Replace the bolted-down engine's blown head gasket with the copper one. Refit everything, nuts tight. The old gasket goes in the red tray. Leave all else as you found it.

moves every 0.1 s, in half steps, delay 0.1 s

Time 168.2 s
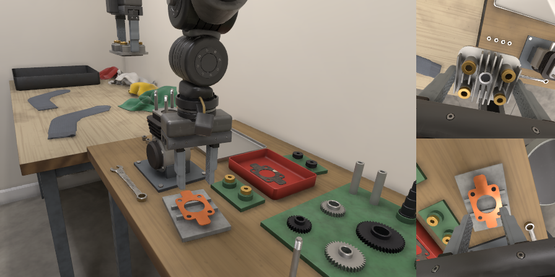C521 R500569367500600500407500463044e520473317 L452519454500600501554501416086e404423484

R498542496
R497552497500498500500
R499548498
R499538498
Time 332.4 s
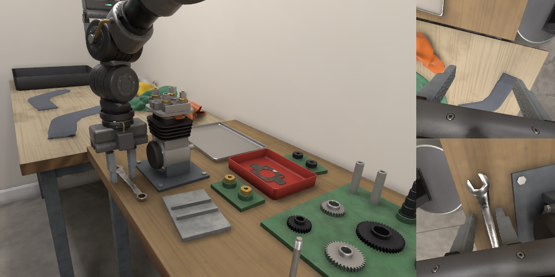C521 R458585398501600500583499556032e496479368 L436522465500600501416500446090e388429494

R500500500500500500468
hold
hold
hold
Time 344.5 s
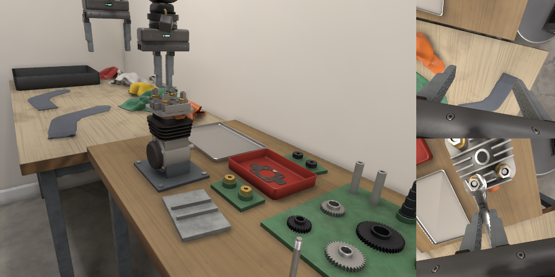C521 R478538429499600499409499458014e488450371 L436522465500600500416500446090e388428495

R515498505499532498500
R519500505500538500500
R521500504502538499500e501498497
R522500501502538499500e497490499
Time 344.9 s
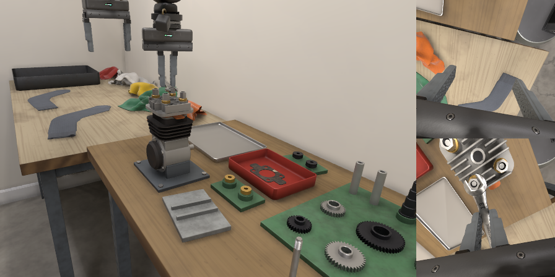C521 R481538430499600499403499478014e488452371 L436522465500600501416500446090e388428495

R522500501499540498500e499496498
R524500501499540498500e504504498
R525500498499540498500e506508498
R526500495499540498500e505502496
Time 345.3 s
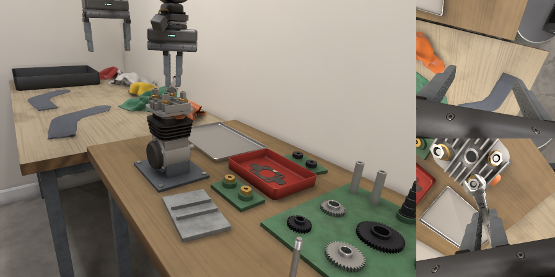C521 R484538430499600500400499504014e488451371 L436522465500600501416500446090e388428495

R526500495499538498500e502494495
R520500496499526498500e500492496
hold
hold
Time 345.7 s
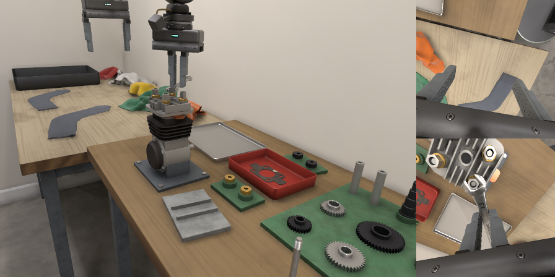C521 R486538430498600500403498524014e489451370 L436522465500600501416500446090e388428495

R504500498501494497500
R498500501501486497500
R496500506499486498500
R497498514
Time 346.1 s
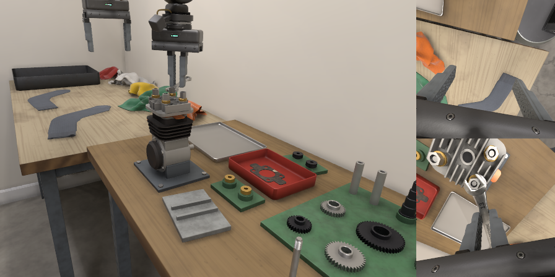C521 R486538430499600500402499519014e488451370 L436522465500600501416500446090e388428495

R499496522
R499490522502496499500
R496476506502486499500
R494464485500470500500
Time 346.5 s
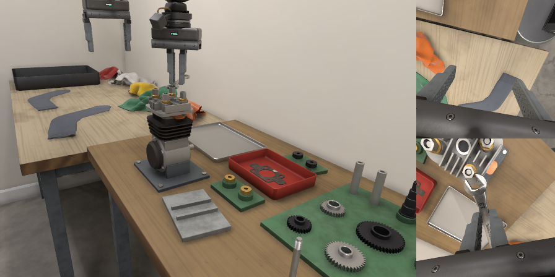C521 R485537434500600500401500515014e485451374 L436522465500600500416500446090e388428495

R488472457500438500500
R482486436500410500500e527452450
R479496429500396500500e527452445
R478500427498394501500e522456449
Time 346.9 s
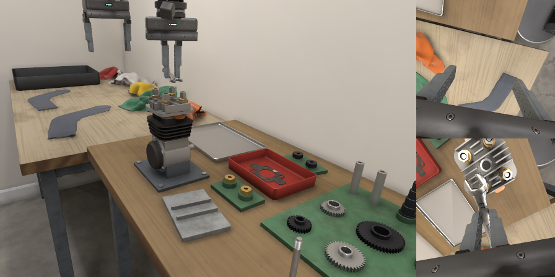C521 R483532424500600500406500465014e488442367 L436522464500600500416500446090e388428495

R479500429498394501500e519462453
R476500428500394500500e515462453
R479498429500396500500e509462455
R479498429498394501500e508466458
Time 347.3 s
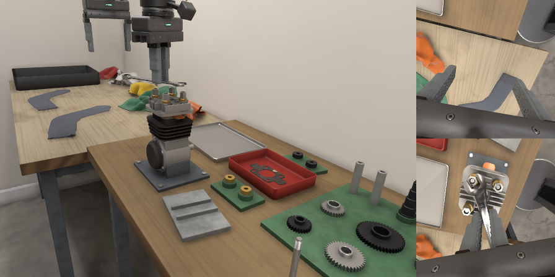C521 R478532409501600500458500409014e492434357 L436522465500600500416500446090e388428495

R479498429498392501500e507468460
R479500429500394500500e505470461
R479502429500394500500e505474461
R478506433498400501500e508484466
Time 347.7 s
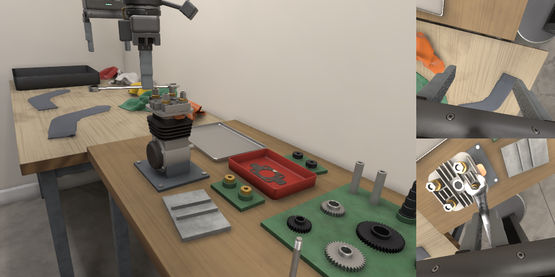C521 R474532394501600500535500406014e493427348 L436522465500600500416500446090e388428495

R485522454498434501500e510504487
R493538479498468501500e512522508
R503530501e508522514
R509510516e502510510
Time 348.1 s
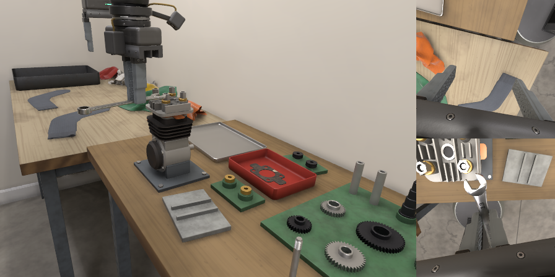C521 R471538386500600499570499429014e496428346 L436522464500600501416500446090e388428495

R510500518e500502504
R509498516e498502505
R510498513e500502504
R509500511e500502504
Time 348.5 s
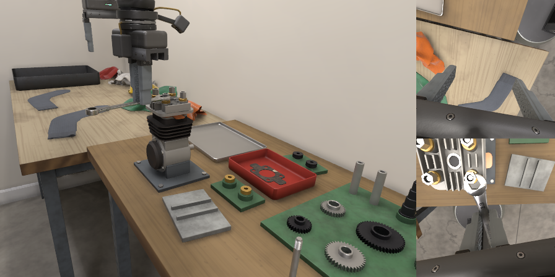C521 R473538389500600499570499429014e495429347 L436522464500600501416500446090e388428495

R506500508e499500503
R503500503e498500501
Re498498501
hold
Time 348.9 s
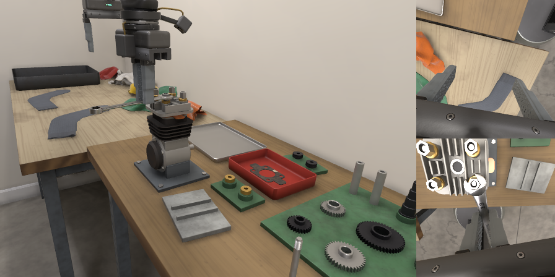C521 R474538391500600499570499429014e495429347 L436522465500600500416500446090e388428495

R500500500502502499500
R495500504500516500500
R491500510500530500500
R490500513500538500500
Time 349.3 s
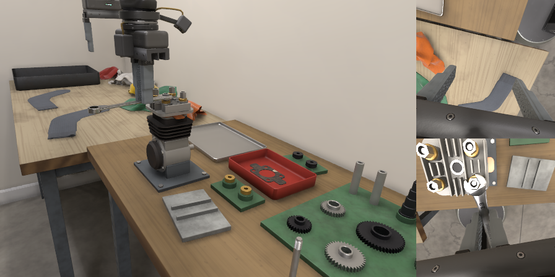C521 R473538392500600500564499424014e495429348 L436522464500600501416500446090e388428495

R489500515500540500500
R490500517500540500500
R493500518501540502500
R493500520503540501500e494504511
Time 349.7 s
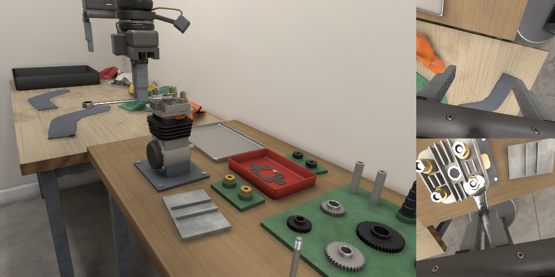C521 R471538394501600499541499409014e494430351 L436522464500600501416500446090e388428495

R494500522502540499500
R497500523502540499500
R497500523502538499500
R499500518503526501500
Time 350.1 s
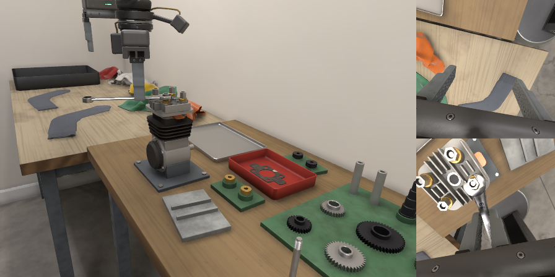C521 R470538398500600499516499401014e493431353 L436522464500600501416500446090e388428495

hold
hold
R503500501502494499500
R502500495502484499500
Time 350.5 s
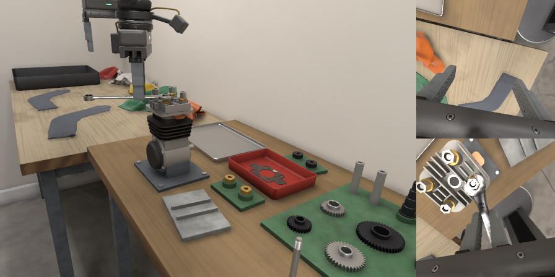C521 R470538398500600499509499400014e493432354 L436522464500600501416500446090e388428494

R496500491500486500500
R487498490
R479496487500498500500
R475494487500496500500
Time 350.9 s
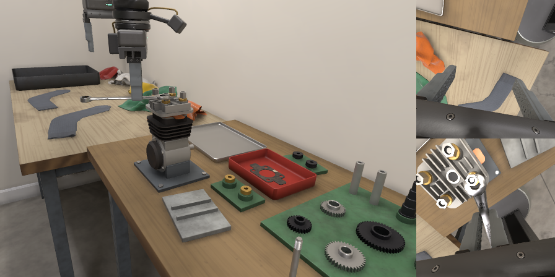C521 R468538397500600499517499401014e493432353 L436522465500600501416500446090e388428495

R464494491500482500500
R451494497501464502500e475486519
R447502498501432502500e470488526
R452512499500402500500
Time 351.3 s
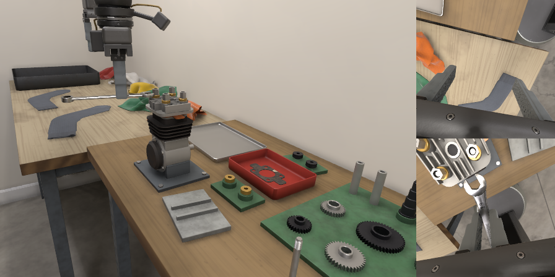C521 R460537395500600500535500406014e490430355 L436522464500600501416500446090e388428495

R468528501500388500500
R484542503500386500500
R497552503501386502500e495530528
R505554502501386502500
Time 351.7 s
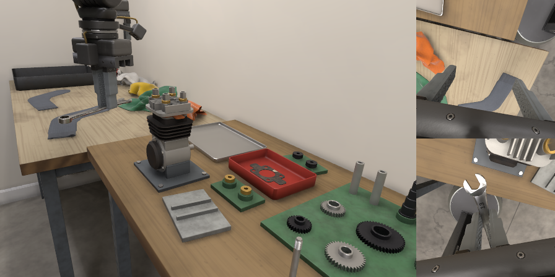C521 R454544396500600500592500461014e486432361 L436522465500600501416500446090e388428495

R508552503500388500500
R506552504502392499500e516554517
R506558504500414500500e524570516
R509568505500442500500e531588513
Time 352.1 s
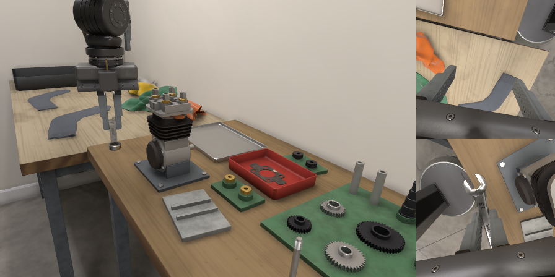C521 R455556396500600500592500539014e487440366 L436522465500600501416500446090e388428495

R511586506500470500500e538616508
R509600505e538636502
R505596502e522618501
R505576502e509586501
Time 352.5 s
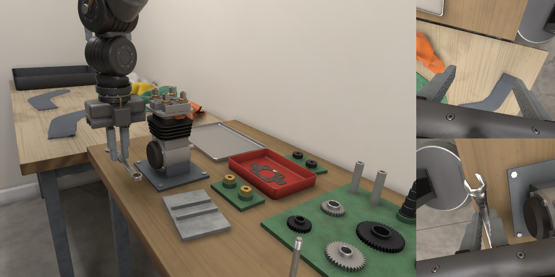C521 R457575398499600500583501556014e495464368 L436522465500600501416500446090e388428495

R503552501e507564497
R500534500e505548496
R500516500e501526497
hold
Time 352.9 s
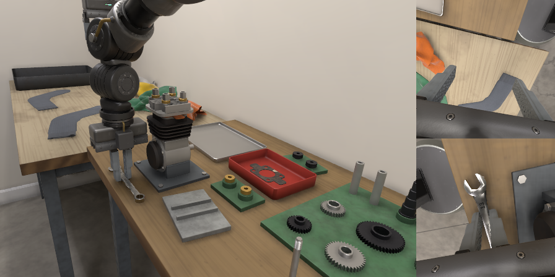C521 R458585398500600500583500556014e497479367 L436522465500600501416500446090e388429494

hold
hold
R499500498500500500523
hold
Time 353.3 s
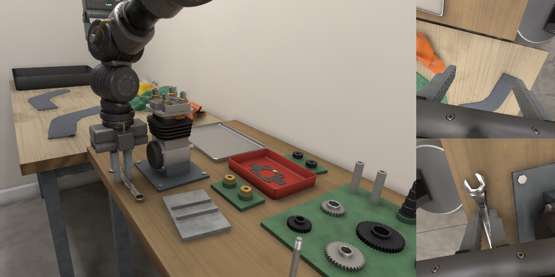C521 R458585398500600500583500556014e497480367 L436522465500600501416500446090e389428495

hold
hold
R500494500
R498472501
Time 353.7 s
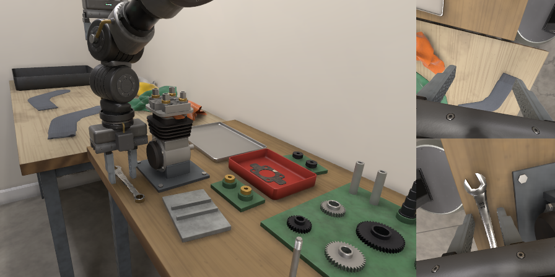C521 R458585398500600500583500556037e497480367 L436522465500600501416500446090e388428495

R497448499
R496422495
R496404491
R500398485
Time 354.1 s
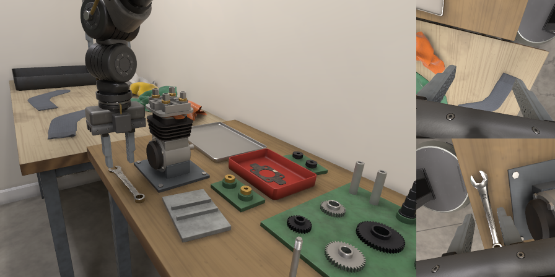C521 R457573397500600500583500556037e498472366 L436522465500600500416500446090e388428495

R504400474
R512406462e514416455
R519412453e517418443
R522418443e520424433
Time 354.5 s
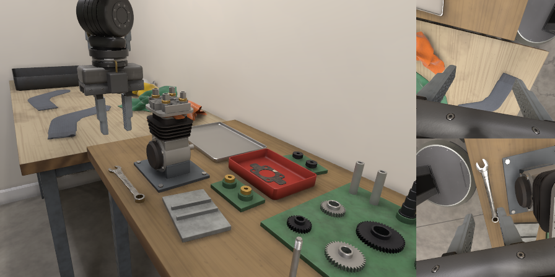C521 R459552391500600500583500556037e500454360 L436522465500600500416500446090e388428495

R524424440
R522440449
R517454463
R509476479
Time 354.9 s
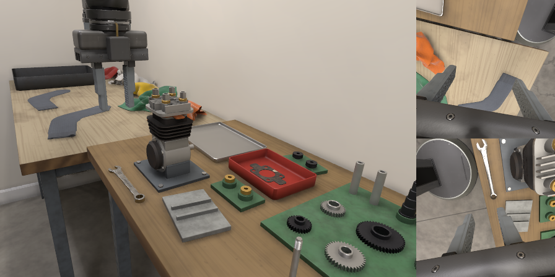C521 R464537380500600501583500556037e504440345 L436522464500600501416500446090e389428495

hold
hold
hold
hold
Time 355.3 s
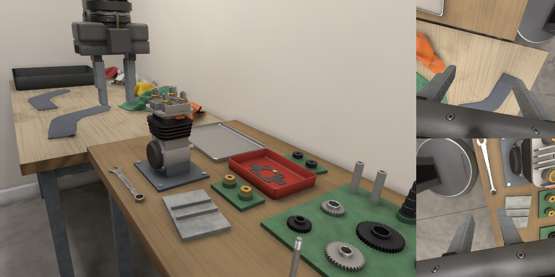C521 R464535378500600500583500556037e505438341 L436522465500600500416500446090e389428495

hold
hold
hold
hold
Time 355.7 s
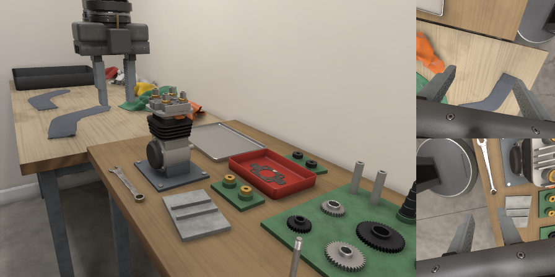C521 R464535378500600500583500556037e505438341 L436522464500600501416500446090e389428495

hold
hold
hold
hold
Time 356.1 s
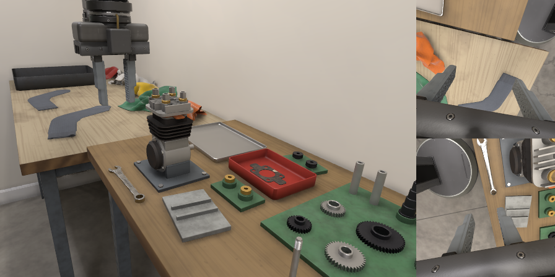C521 R464535378500600500583500556037e505438341 L436522465500600501416500446090e389428495

hold
hold
hold
hold
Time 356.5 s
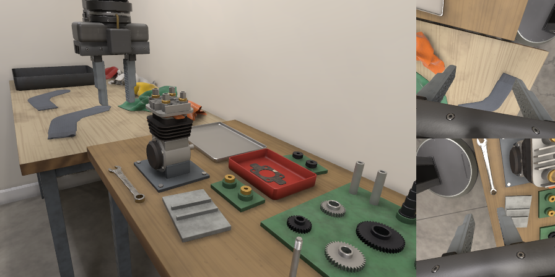C521 R464535378500600500583500556037e505438341 L436522464500600501416500446090e389428495

done
